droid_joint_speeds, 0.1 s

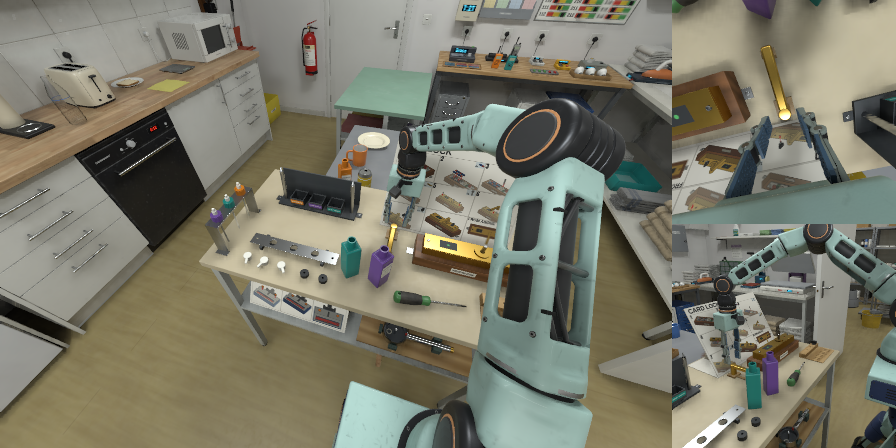R joints 5 52 32 77 -29 59 32, 608 143 87, 0 0 -100, 1 100 0, 46. Torso joints 405. Base. Camera -4 159 681, 65 21 -73, 30 -95 0

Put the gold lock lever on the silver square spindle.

[-0.03, 0.09, -0.04, 0.00, -0.03, -0.09, 0.02, 0.73, 0.000, 0.000, 0.000, 0.00]
